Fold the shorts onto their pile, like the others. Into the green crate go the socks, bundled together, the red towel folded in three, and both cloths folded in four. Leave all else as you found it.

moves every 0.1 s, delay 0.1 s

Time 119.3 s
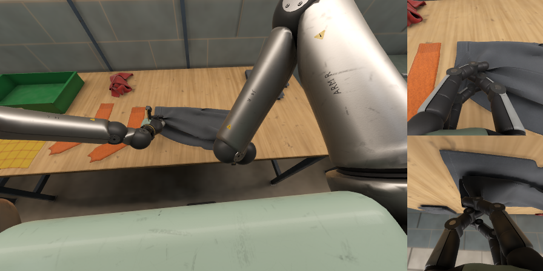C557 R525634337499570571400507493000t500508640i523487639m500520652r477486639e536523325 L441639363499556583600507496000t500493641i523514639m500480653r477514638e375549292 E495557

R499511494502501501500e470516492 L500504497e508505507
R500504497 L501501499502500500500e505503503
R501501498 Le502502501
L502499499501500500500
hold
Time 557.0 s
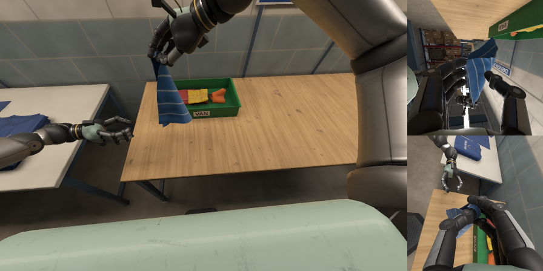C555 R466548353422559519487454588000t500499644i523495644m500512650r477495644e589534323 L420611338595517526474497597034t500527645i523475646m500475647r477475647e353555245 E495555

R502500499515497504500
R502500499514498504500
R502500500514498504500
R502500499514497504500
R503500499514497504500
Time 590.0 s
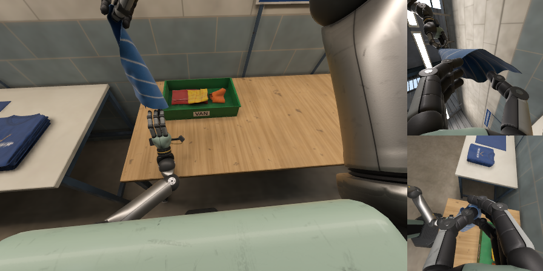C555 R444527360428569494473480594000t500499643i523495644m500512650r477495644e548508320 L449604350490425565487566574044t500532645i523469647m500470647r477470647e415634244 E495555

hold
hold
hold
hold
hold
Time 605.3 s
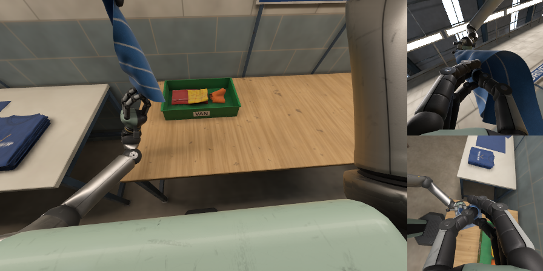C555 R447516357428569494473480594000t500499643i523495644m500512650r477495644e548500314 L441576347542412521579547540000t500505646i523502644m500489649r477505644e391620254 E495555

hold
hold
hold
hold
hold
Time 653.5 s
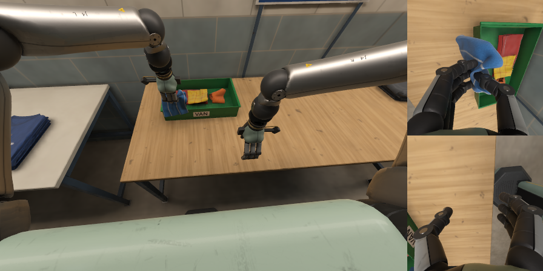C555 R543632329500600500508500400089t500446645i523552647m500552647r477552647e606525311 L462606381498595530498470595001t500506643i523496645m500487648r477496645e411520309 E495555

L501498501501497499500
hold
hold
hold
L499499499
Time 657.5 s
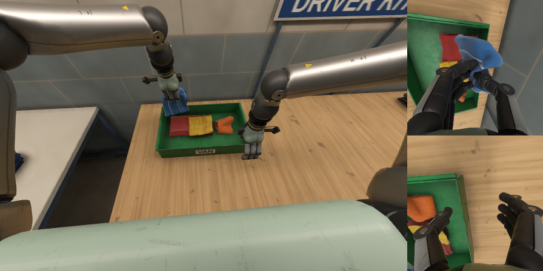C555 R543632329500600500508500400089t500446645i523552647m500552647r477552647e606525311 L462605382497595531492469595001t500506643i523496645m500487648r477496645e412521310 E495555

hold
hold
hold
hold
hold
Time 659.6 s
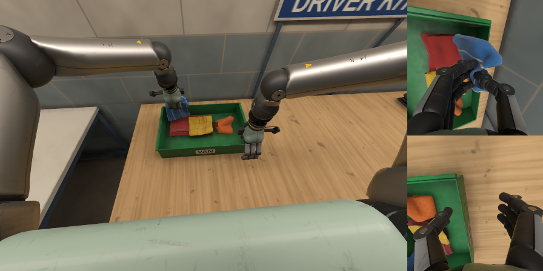C555 R543632329500600500508500400089t500446645i523552647m500552647r477552647e606525311 L462624389497592538492461592001t500506643i523496645m500487648r477496645e413532314 E495555

L498511512504500500500
L498510511505501500500
L499509505505500500500
L499509497504500500500
L500507489
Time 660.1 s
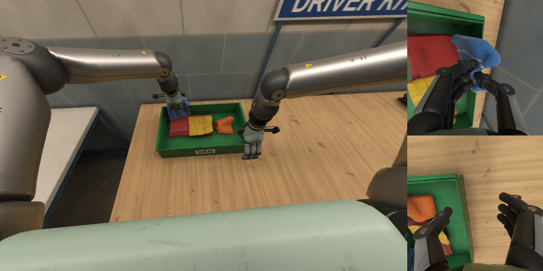C555 R543632329500600500508500400089t500446645i523552647m500552647r477552647e606525311 L461630395496589546493454589001t500506643i523496645m500487648r477496645e414537315 E495555

L500505484501500500500
L501504482501500500500
L501505482501500500500e497499499
L501506482501500500500
L500506483
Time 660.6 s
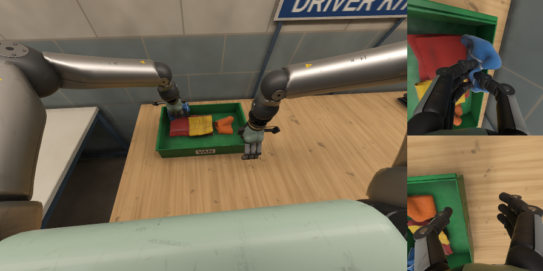C555 R543632329500600500508500400089t500446645i523552647m500552647r477552647e606525311 L462634388497588548493452587001t500506643i523496645m500487648r477496645e410537314 E495555

L500507484
L500508484501500500500
L501509484
L501510484
L501510485
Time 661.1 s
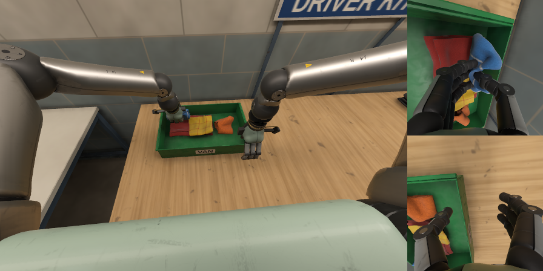C555 R543632329500600500508500400089t500446645i523552647m500552647r477552647e606525311 L463638379496587549493450587001t500506643i523496645m500487648r477496645e408539313 E495555

L500510486
L500511486
L500511486
L501511486
L501511486
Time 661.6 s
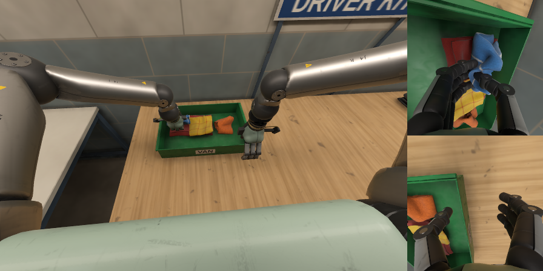C555 R543632329500600500508500400089t500446645i523552647m500552647r477552647e606525311 L463644372496587549493451587001t500506643i523496645m500487648r477496645e406542313 E495555

L501511486
L500510487
L500508490
L500504494
L500501496
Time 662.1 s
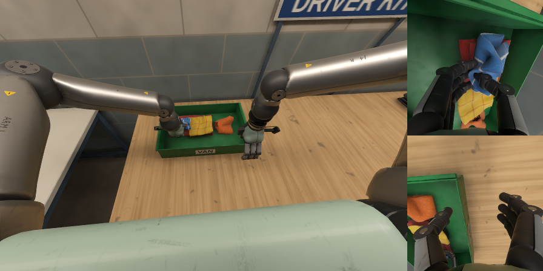C555 R543632329500600500508500400089t500446645i523552647m500552647r477552647e606525311 L464650366496587549493451587001t500506643i523496645m500487648r477496645e406546313 E495555

hold
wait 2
Lt500495498m500508497r500500499
Lt500501500i500496501m500504498r500496501
L499500499501500500500t500507502i500492502m500500499r500492502
Lt500509502i500491501m500499499r500491502
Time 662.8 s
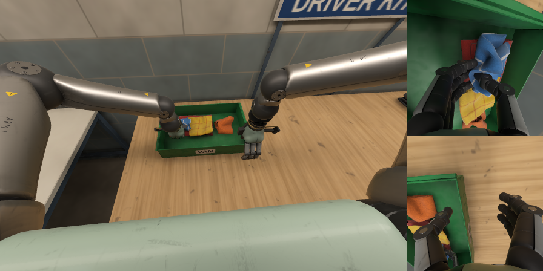C555 R543632329500600500508500400089t500446645i523552647m500552647r477552647e606525311 L464651365496587549493450587002t500507643i523494645m500488647r477494645e406546313 E495555

L500499499t500509502m500498500
Lt500505501m500498500
hold
hold
L499500498496500500500t500503500i500497501m500497500r500497500
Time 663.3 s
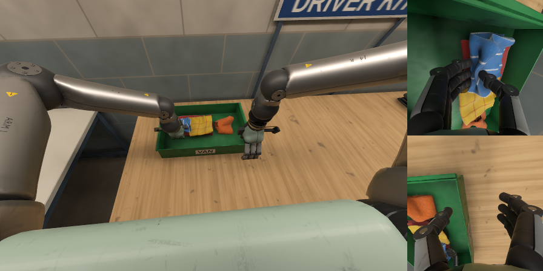C555 R543632329500600500508500400089t500446645i523552647m500552647r477552647e606525311 L464651365496587550493450586012t500515645i523486646m500486647r477486647e406546313 E495555

L499500497490500500500e504496501
L500500496487500499500t500503500i500497500
L500500496485500499500t500504500i500496500m500497500r500497500
L500499496484500499500t500503500i500497500
L500499495485500499500t500505500i500495500m500495500r500495500
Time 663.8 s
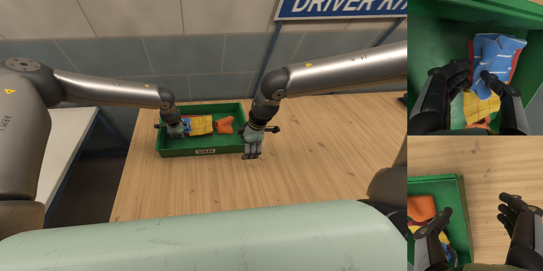C555 R543631329500600500508500400089t500446645i523552647m500552647r477552647e606525311 L464651363497595531493469595019t500519645i523482647m500482647r477482647e407545314 E495555

L500499495485500499500t500502500i500498500m500498500r500498500
L500499496484500499500t500505500i500495500m500495500r500495500
L500499496484500499500t500502500i500498500m500498500r500498500
L500499496485499499500t500505500i500495500m500495500r500495500
L500498495488499499500t500505500i500496500m500495500r500495500
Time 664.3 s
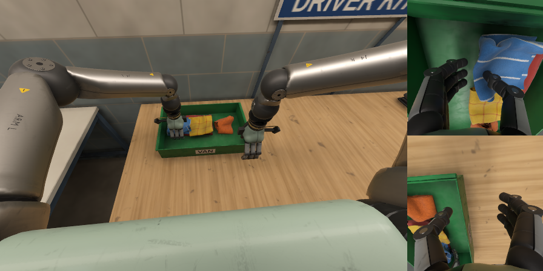C555 R543631329500600500508500400089t500446645i523552647m500552647r477552647e606525311 L464651361500600501492498600029t500524645i523477647m500477647r477477647e413545316 E495555

L500498491492500499500i500496500m500496500r500496500
L500498488495500499500
L499499488497500500500
L499499488497500500500e502497500
L500499488497500500500e502497500
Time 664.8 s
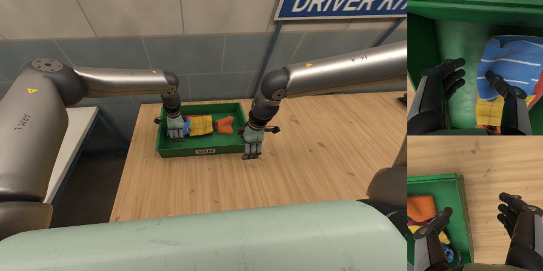C555 R543631329500600500508500400089t500446645i523552647m500552647r477552647e606525311 L465651356501599489492511599038t500529645i523473647m500473647r477473647e416546317 E495555

L501496491498500500500e501499501
L500490495
L498484499t500502500i500498500m500498500r500498500
L497479501
L496473505t500503500i500498500m500497500r500497500
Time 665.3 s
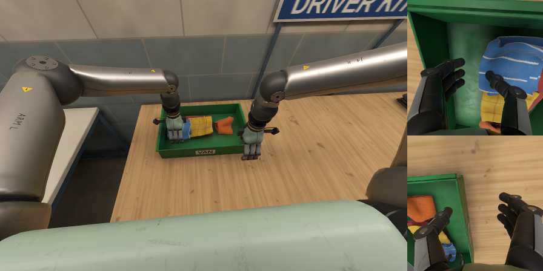C555 R543633329500600500508500400089t500446645i523552647m500552647r477552647e606526311 L464648353501599487492514599040t500530645i523472647m500472647r477472647e415545316 E495555

L494471508t500503500i500497500m500497500r500497500
L493471513e507480498
L493473517t500504500i500496500m500496500r500496500e513479499
L494476520t500502500i500498500m500498500r500498500e518484501
L495480522t500505500i500495500m500495500r500495500e521490503
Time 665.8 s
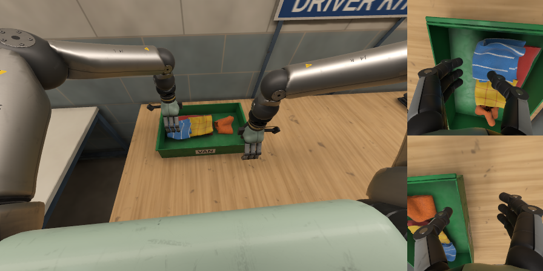C555 R543632329500600500508500400089t500446645i523552647m500552647r477552647e606526311 L461632360501599487492513599048t500533645i523468647m500468647r477468647e416534315 E495555

L495486518t500502500i500498500m500498500r500498500
L496491511t500505500i500495500m500495500r500495500
L497496505
hold
L499499499500500500500
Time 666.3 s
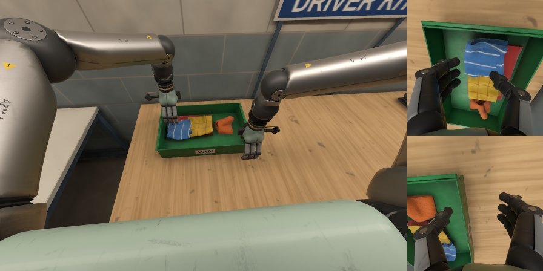C555 R543632329500600500508500400089t500446645i523552647m500552647r477552647e606525311 L460626368501599486492514599057t500538645i523463647m500463647r477463647e423530316 E495555

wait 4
L499500498
hold
hold
hold
L495498497t500502500i500499500m500499500r500499500
L490496496502500500500
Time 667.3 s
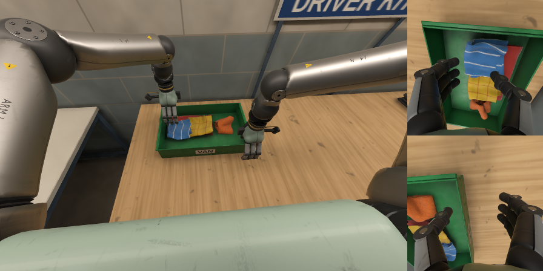C555 R543632329500600500508500400089t500446645i523552647m500552647r477552647e606525311 L460627368501599486492514599059t500539645i523462647m500462647r477462647e423530316 E495555

L483494494503500500500t500504500i500496500m500496500r500496500
L478493492503500500500t500501500i500499500m500499500r500499500
L476493491504500500500t500504500i500496500m500496500r500496500
L476493492504500500500t500502500i500498500m500499500r500499500
L476493492503500500500t500505500i500495500m500495500r500495500
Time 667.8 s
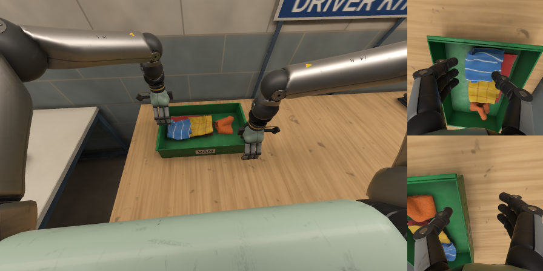C555 R543632329500600500508500400089t500446645i523552647m500552647r477552647e606525311 L451624365501600491492509599064t500542645i523460647m500460647r477460647e411527312 E495555

L477493492503500500500t500502500i500499500m500498500r500498500
L477493492504500500500t500504500i500496500m500496500r500496500
L478492492504500500500t500502500i500498500m500498500r500498500
L483494494t500505500i500495500m500495500r500495500
L490497496501500501500t500506500i500494500m500494500r500494500
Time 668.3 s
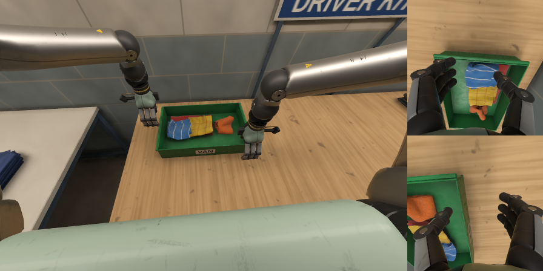C555 R543632329500600500508500400089t500446645i523552647m500552647r477552647e606525311 L438620362501600499492501600073t500546645i523455647m500455647r477455647e397524304 E495555

L496498498
hold
hold
hold
L502500500501500500500t500500499i500501500m500501500r500501500
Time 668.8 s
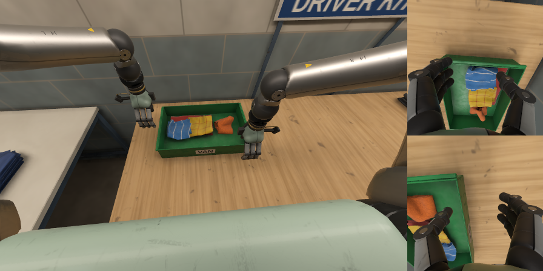C555 R543632329500600500508500400089t500446645i523552647m500552647r477552647e606525311 L435620361500600500492500600084t500551645i523450647m500450647r477450647e395524303 E495555

L505500502t500497500
L509500504t500499500i500499500m500499500r500499500
L512500506501500500500t500496500i500501500m500501500r500501500
L513501507t500500499
L513503507501500500500t500497500i500504500m500504500r500504500
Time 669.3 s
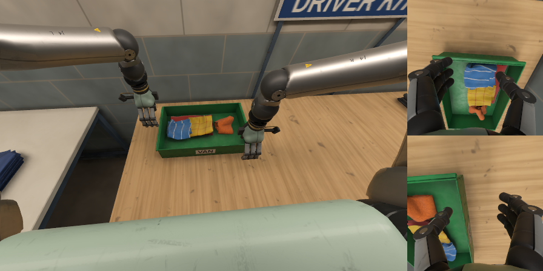C555 R543632329500600500508500400089t500446645i523552647m500552647r477552647e606525311 L439620363500600501492499600082t500550645i523450647m500450647r477450647e398524305 E495555

L512504507t500497500i500504500m500504500r500504500
L512504507501500500500t500495501i500505500m500506500r500506500
L511504506t500493500i500505500e514502507
L511505506501500500500t500492500i500506500m500505500r500505500
L511505507502500500500t500492500m500505500r500505500
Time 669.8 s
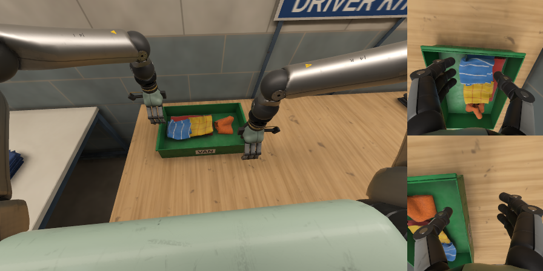C555 R543632329500600500508500400089t500446645i523552647m500552647r477552647e606525311 L446622367500600502492498600071t500545645i523456647m500456647r477456647e405526309 E495555

L511506506t500496500i500506500m500506500r500506500
L510507506501500500500t500496500i500505500m500505500r500505500
L510507507t500495500i500505500m500505500r500505500
L509507507501500500500t500495500i500505500m500505500r500505500
L509507506502500500500t500495500i500505500m500505500r500505500
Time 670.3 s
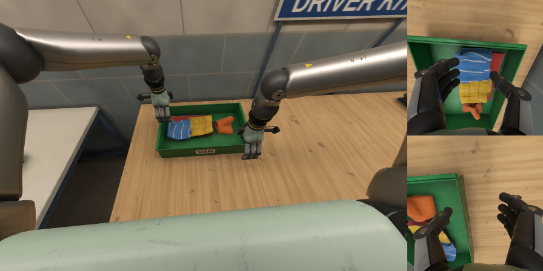C555 R543632329500600500508500400089t500446645i523552647m500552647r477552647e606525311 L452626372500600503492497600056t500537645i523463647m500463647r477463647e411528312 E495555

L509508506t500495500i500505500m500505500r500505500
L509508506t500495500i500505500m500505500r500505500
L508509506t500495500i500506500m500506500r500506500
L508511506t500494500i500506500m500506500r500506500
L508513506t500494500i500506500m500506500r500506500
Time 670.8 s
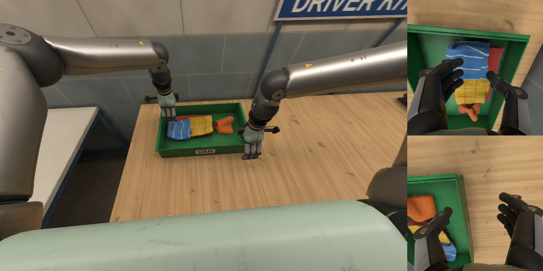C555 R543632329500600500508500400089t500446645i523552647m500552647r477552647e606525311 L457631376500600505492495600042t500530645i523471647m500471647r477471647e417532315 E495555

L507514506t500494500i500506500m500506500r500506500
L507514506t500494500i500506500m500506500r500506500
L507516506t500494500i500506500m500506500r500506500
L507517506t500494500i500506500m500506500r500506500
L506517506t500496499i500502499m500502499r500502499
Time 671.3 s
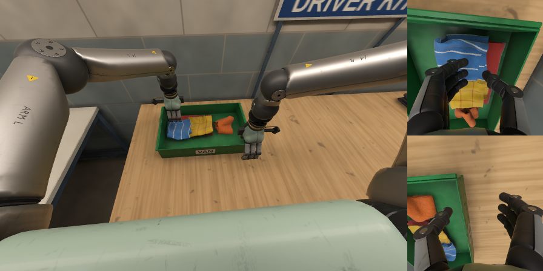C555 R543632329500600500508500400089t500446645i523552647m500552647r477552647e606525311 L461639380500600505492495600025t500522645i523480647m500480647r477480647e424539318 E495555

L504512504t500493498i500504499m500504499r500504499
L502508501t500499500i500501500m500501500r500501500
L501505500t500497499i500502500m500502500r500502500
L500505499t500500501m500501500r500501500
L499506498t500499500
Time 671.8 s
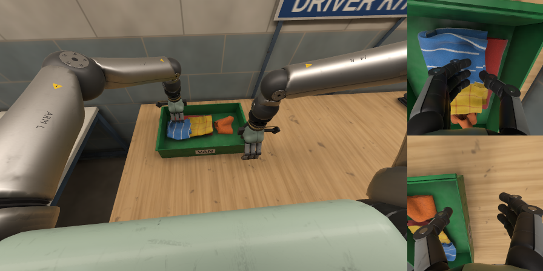C555 R543632329500600500508500400089t500446645i523552647m500552647r477552647e606525311 L463646382500600505492495600015t500516644i523484646m500484646r477484646e429544319 E495555

L499508498t500495498i500503499m500503499r500503499
L499510499t500501500i500501500m500501500r500501500
L499509499
L495506499
L491503498
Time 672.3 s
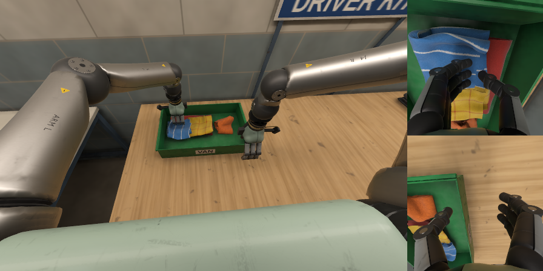C555 R543632329500600500508500400089t500446645i523552647m500552647r477552647e606525311 L463651382500600505492495600012t500515644i523486646m500485646r477485646e429547319 E495555

L489501498
L489500498
L489500498
L489500498
L489500498
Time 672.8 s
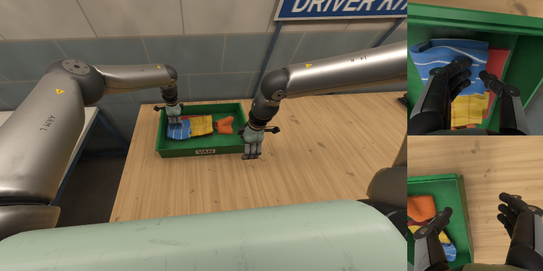C555 R543632329500600500508500400089t500446645i523552647m500552647r477552647e606525311 L458652382500600505492495600014t500517644i523485646m500485646r477485646e426547319 E495555

L488500499
L488500499
L489500498
L492499498
L494499498
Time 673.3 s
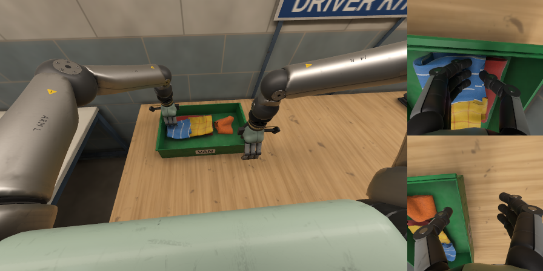C555 R543632329500600500508500400089t500446645i523552647m500552647r477552647e606525311 L452653382500600505492495600014t500517644i523485646m500485646r477485646e422547318 E495555

hold
hold
hold
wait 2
L500494499
L500488499
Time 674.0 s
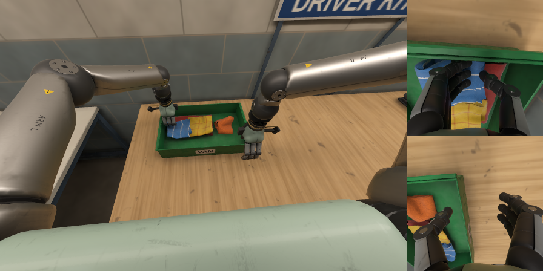C555 R543632329500600500508500400089t500446645i523552647m500552647r477552647e606525311 L451653382500600505492495600014t500517644i523485646m500485646r477485646e421547318 E495555

L500480498
L500474498t500503500i500497500m500497500r500497500e499482498
L499474497
L498476496
L498480495t500504500i500496500m500496500r500496500
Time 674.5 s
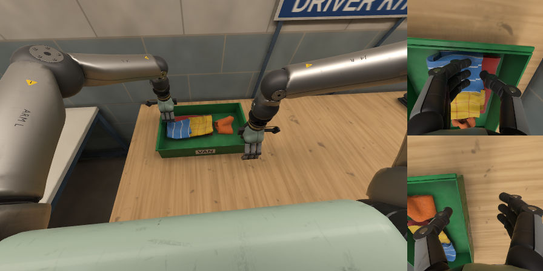C555 R543632329500600500508500400089t500446645i523552647m500552647r477552647e606525311 L451642382500600505492495600017t500518644i523483646m500483646r477483646e419539317 E495555

L498483494t500502500i500497500m500498500r500498500
L498485493t500505500i500495500m500495500r500495500
L498485493t500502500i500498500m500498500r500498500
L498484494t500505500i500495500m500495500r500495500
L498484494t500502500i500498500m500498500r500498500
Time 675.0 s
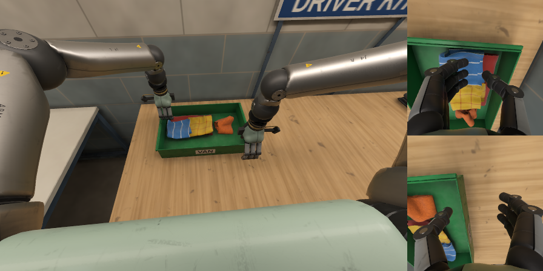C555 R543632329500600500508500400089t500446645i523552647m500552647r477552647e606525311 L450633379499600505492495600026t500523645i523479646m500479646r477479646e415533315 E495555

L497485493t500505500i500495500m500495500r500495500
L496486493t500502500i500498500m500498500r500498500
L496487493t500505500i500496500m500495500r500495500
L497488493t500502500i500498500m500498500r500498500
L496488492t500505500i500495500m500495500r500495500
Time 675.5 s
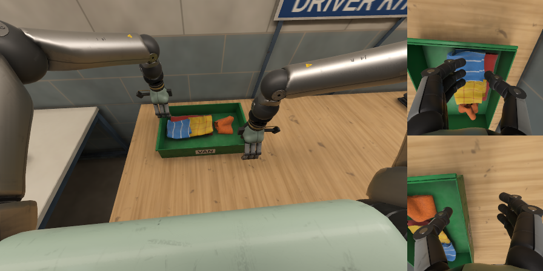C555 R543632329500600500508500400089t500446645i523552647m500552647r477552647e606525311 L449625376500600505492495600036t500527645i523474646m500474646r477474646e412528312 E495555

L496489492t500502500i500498500m500498500r500498500
L496491492t500505500i500496500m500496500r500496500
L496493492t500502500i500499500m500499500r500499500
L497494494t500505500i500496500m500496500r500496500
L498496496t500507500i500493500m500493500r500493500
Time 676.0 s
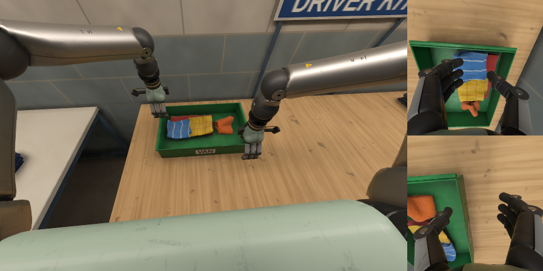C555 R543632329500600500508500400089t500446645i523552647m500552647r477552647e606525311 L447620373500600505492495600045t500532645i523469647m500469647r477469647e408525310 E495555

L499498497t500507500i500493500
hold
hold
hold
R500498498 L499499495t500502500i500499500m500498500r500498500
